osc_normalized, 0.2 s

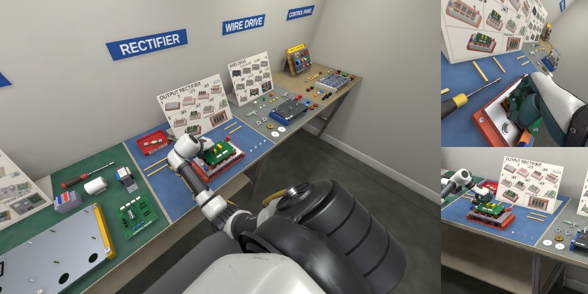R 500 -320 80, 3 -8 -100, 41 -91 9, 6, tips 17 31 106, 19 59 107, 7 45 63, -10 43 56, -22 42 51. Base. Head -40 48. Camera 52 -54 699, 51 -43 -74, -64 -77 0

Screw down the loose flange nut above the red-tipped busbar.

[0.004, -0.001, 0.002, 0.001, 0.001, 0.097, 0.83, 0.000, 0.000, 0.000, 0.000, 0.000, 0.000, 0.000, 0.000, 0.000, 0.000, 0.000, 0.000, 0.000, 0.000, 0.000, 0.000, 0.000, 0.000, 0.000, 0.000]
